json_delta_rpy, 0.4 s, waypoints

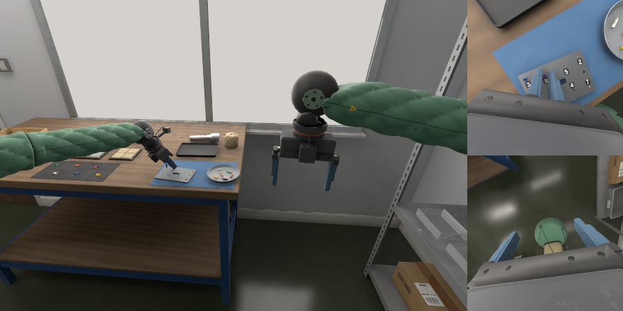R 639 -49 230, 0 0 -100, 0 -100 0, 110. L 970 446 31, 40 -30 -87, -61 -79 0, 13. Camera 154 20 551, 87 17 -47, 19 -98 0

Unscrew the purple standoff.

{"right": {"position": {"x": 0.3, "y": 0.3, "z": -0.3}, "rotation": {"roll": 0.0, "pitch": 0.1, "yaw": 0.0}}, "left": {"position": {"x": 1.5, "y": 1.8, "z": -2.5}, "rotation": {"roll": -0.2, "pitch": 0.1, "yaw": -37.9}}}
